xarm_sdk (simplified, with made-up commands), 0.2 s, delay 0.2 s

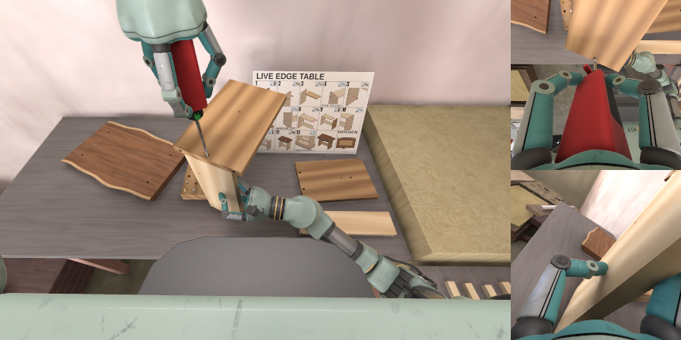R 353 112 1022, 18 98 -2, 98 -18 8, 98, tips 0 10 125, 66 47 143, -67 42 143. L 373 106 1324, 1 -2 -100, 51 -86 2, 40, tips 0 24 145, 24 -15 146, -26 -16 146. Base. Head 1 55. Camera 96 2 1522, 57 1 -82, 1 -100 0
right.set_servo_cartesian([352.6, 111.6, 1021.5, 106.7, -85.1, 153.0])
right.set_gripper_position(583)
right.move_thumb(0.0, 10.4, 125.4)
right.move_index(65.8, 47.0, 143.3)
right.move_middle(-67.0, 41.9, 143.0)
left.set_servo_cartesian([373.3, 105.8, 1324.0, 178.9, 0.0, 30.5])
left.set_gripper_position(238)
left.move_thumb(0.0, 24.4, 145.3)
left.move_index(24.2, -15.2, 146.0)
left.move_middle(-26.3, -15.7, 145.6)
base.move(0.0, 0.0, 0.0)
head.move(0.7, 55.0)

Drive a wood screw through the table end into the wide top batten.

right.set_servo_cartesian([352.5, 111.1, 1021.3, 101.9, -84.5, 157.4])
right.set_gripper_position(582)
right.move_thumb(0.0, 19.9, 114.2)
right.move_index(66.7, 35.4, 145.2)
right.move_middle(-64.9, 36.3, 144.9)
left.set_servo_cartesian([374.3, 105.6, 1316.0, 178.9, 0.1, 30.0])
left.set_gripper_position(147)
left.move_thumb(0.0, 1.8, 134.4)
left.move_index(-23.5, 1.4, 112.1)
left.move_middle(20.9, 1.7, 109.6)
